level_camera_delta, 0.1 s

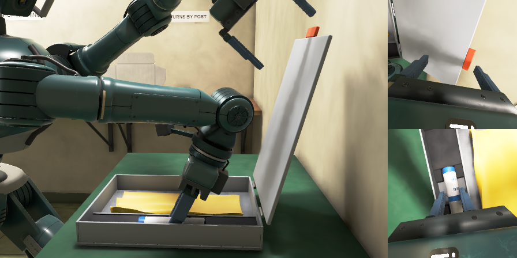R -32 280 618, -43 90 2, 6 0 100, 35. L 150 -23 685, 73 69 -5, 68 -73 -5, 110. Base. Camera 314, 0 20 98, 100 0 0

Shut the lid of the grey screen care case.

R496462492500500497500 L500500500 B500500500
